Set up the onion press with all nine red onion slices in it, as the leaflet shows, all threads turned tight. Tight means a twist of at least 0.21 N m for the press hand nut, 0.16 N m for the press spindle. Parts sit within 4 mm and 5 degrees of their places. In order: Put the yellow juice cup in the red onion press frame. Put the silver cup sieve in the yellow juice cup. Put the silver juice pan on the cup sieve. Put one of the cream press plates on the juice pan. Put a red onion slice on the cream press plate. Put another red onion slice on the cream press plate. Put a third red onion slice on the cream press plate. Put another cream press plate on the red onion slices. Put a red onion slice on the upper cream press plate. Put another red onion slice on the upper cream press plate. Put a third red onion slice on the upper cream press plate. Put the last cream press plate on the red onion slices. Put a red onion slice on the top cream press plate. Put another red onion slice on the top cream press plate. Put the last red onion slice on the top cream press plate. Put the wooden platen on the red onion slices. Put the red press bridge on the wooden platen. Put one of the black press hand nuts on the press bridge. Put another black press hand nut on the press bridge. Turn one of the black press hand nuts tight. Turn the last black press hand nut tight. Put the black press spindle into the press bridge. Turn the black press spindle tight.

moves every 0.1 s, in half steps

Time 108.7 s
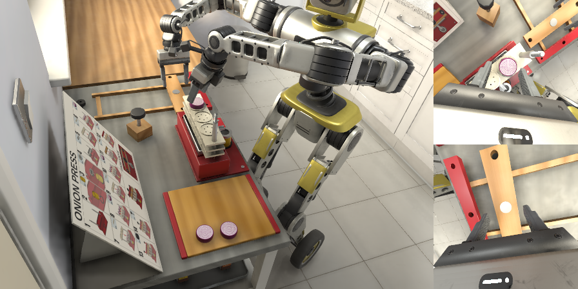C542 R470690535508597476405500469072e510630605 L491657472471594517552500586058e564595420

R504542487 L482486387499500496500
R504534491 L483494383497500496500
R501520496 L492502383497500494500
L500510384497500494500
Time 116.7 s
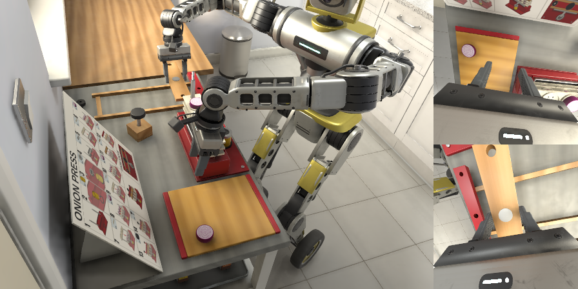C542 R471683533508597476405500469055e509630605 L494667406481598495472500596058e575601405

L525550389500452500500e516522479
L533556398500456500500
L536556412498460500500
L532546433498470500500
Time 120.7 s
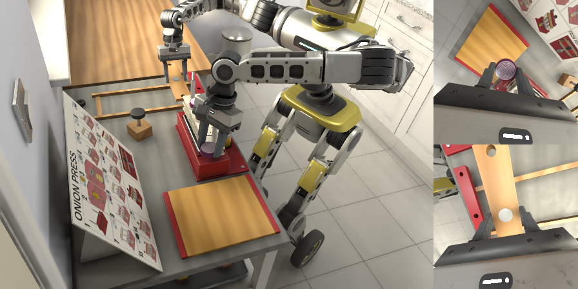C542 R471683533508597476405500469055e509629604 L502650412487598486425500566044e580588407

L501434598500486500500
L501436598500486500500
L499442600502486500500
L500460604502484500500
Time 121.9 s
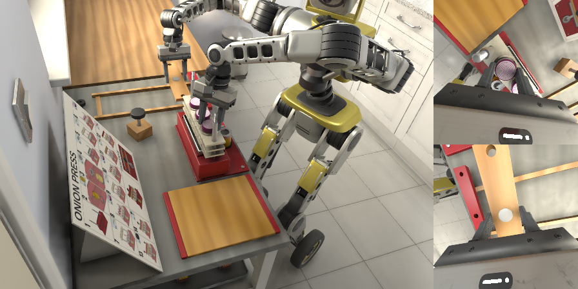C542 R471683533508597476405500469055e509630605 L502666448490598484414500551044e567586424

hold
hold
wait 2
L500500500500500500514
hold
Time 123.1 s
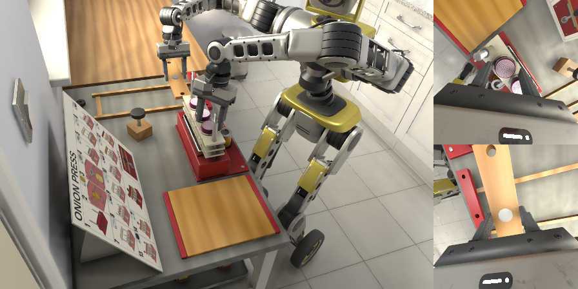C542 R470678531508597476405500469055e508629604 L502661448490598484414500551058e567585424

R486418460 L502406498
R482410440 L503394493
R480410427 L512400467504500497500
R484416420 L525420438505500495500
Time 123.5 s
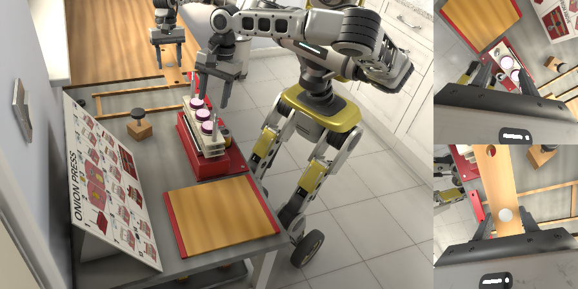C542 R467659518508597476405500469055e496622595 L504640443491599486414500551058e573578423

R499422411 L534452412509500494500
R514428406e448446431 L541478398511500494500
R532440404498498500500e458444433 L545496394511500494500
R545448406e466444431 L545504394509500494500
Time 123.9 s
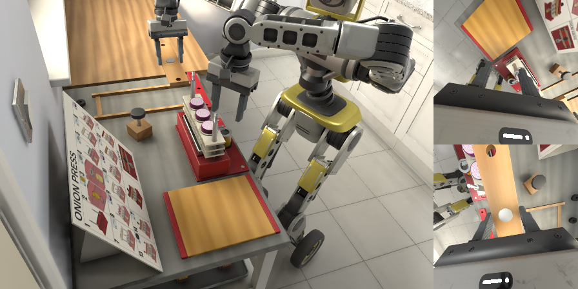C542 R471644497508597476405500468055e484610580 L513635421495600494414499552058e585578410

R557456407e472448428 L543506396509500494500
R564462408e477450423 L540506401509500494500
R568468409e482452418 L532506423507500495500
R570470411500498498500e488454417 L521502449503500495500
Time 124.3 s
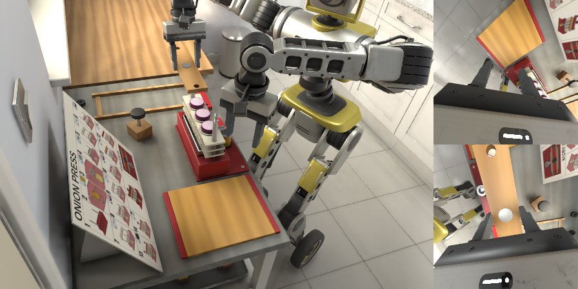C542 R486636476508597476405500468055e479598563 L521636401499600500414499552058e593583402

R571478413e495456411 L510502476502500498500
R565488416e500464414 L502500491
R543516447e498486447
R515544481498500500500
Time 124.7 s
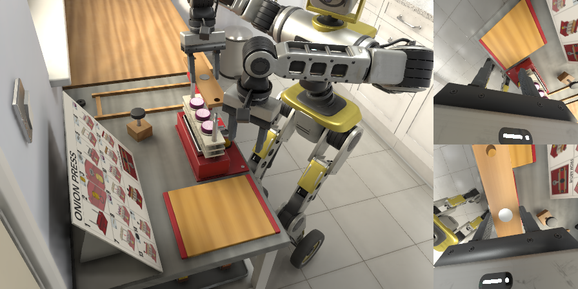C542 R497635462509597476405500467055e478591545 L522636399500600501414500552058e594584401

R502552500
R498550502
R500544500
R500538500
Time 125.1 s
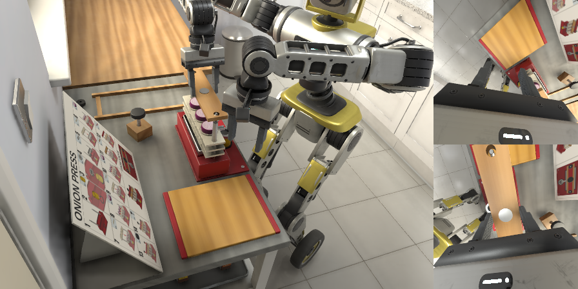C542 R497647462509597475405500467055e476595545 L521636399500600500414500552058e594584401

R498522502
hold
R500500500
hold
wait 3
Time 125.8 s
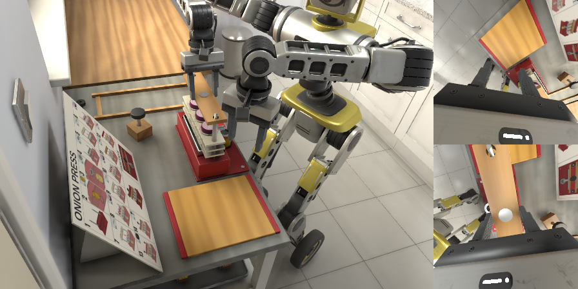C542 R497650462509597475405500467055e476597545 L521636399500600500414500552058e594584401

R500500500502498502500
R500502502504496501500
R500508502
R500512500
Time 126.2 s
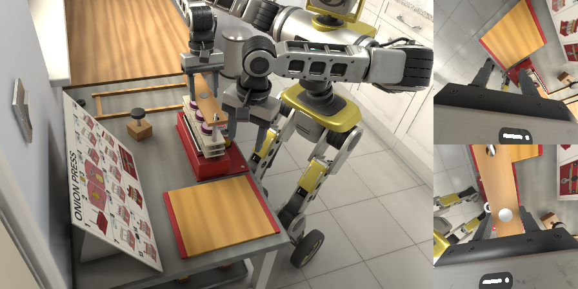C542 R497651462509597477406500466055e476597544 L521636399500600500414500552058e594584401

R500514500
R500514500
R500510500 L500502500
hold
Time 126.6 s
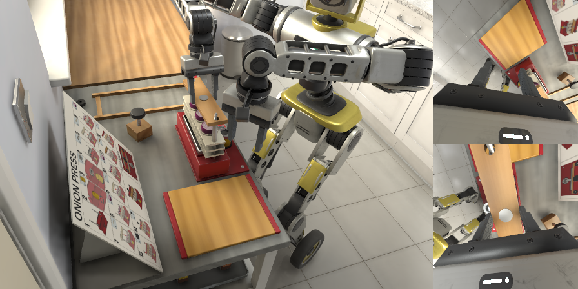C542 R497653462509597477406500466055e475598545 L521636400500600500414500552058e594584401

hold
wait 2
R500488502511500504500
R500476502520498508500
R502480500513498506500
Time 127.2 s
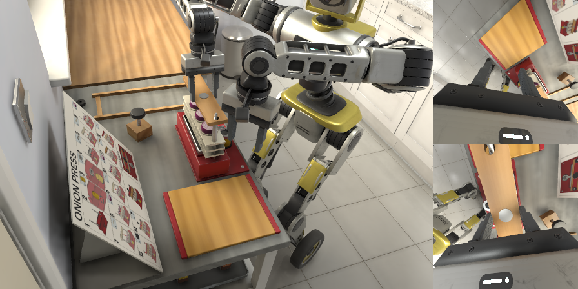C542 R497650462506599484406500465055e476595541 L521637399500600500414500552058e594584401

R500492500504500501500
hold
hold
hold
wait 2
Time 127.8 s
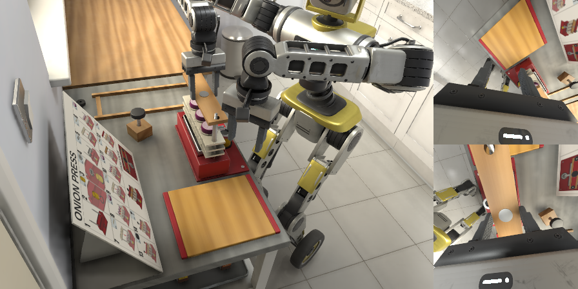C542 R497650462505599486406500465055e476594540 L521636399500600500414500552058e594584401

R500504500
R500508498502500502500e503494493
R500508498
R498508498
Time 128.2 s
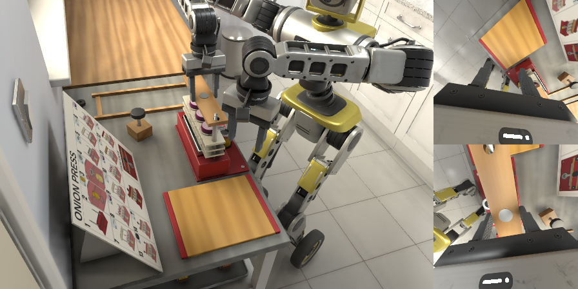C542 R497651462505599487406500465055e477594539 L521636399500600500414500552058e594584401

R500506498502500500500
hold
R502506500
R504506501
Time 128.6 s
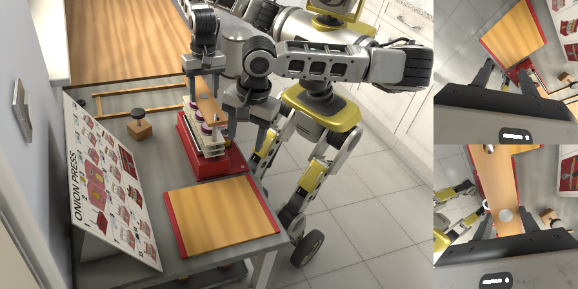C542 R497651462505599487406500465055e477594539 L521636400500600500414500552058e594584401

R505506503
hold
R501504504
R499502504
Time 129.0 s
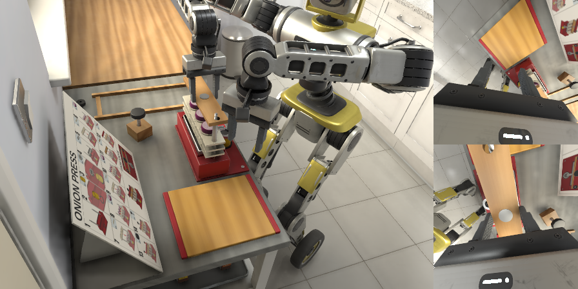C542 R498652462505599487406500466055e477594539 L521636399500600500414500552058e594584401

R496500503
R496500501
R496500499
hold
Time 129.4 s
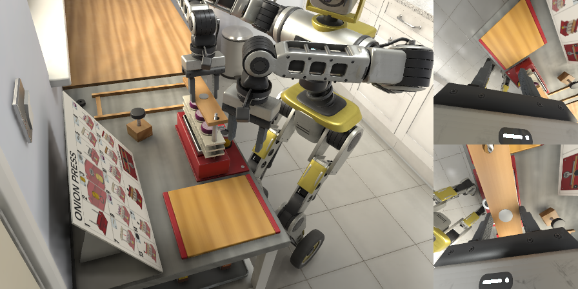C542 R497652462505599488406501466055e476594539 L521636399500600500414500552058e594584401

R497500496
R499500496
hold
R501500496
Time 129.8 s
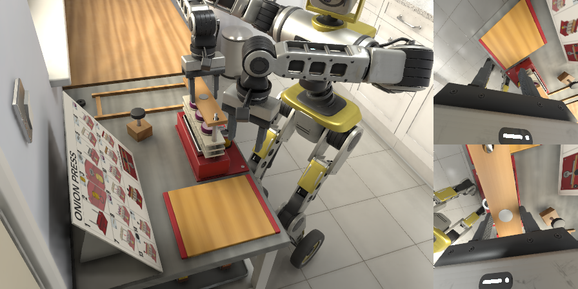C542 R497652462505599488406501466055e477594538 L521636399500600500414500552058e594584401

R502502498
R500502502
R500506502
R500508502
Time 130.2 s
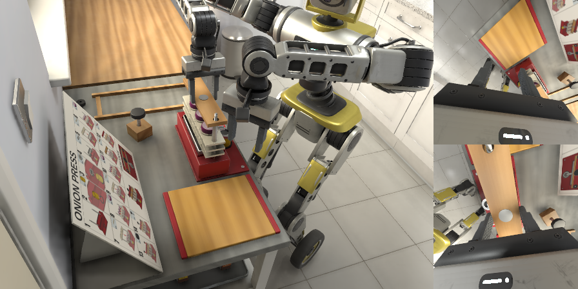C542 R497653462505599487406500466055e476594539 L521636399500600500414500552058e594584401

R502506502
R502502500
hold
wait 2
R502486502507498503500
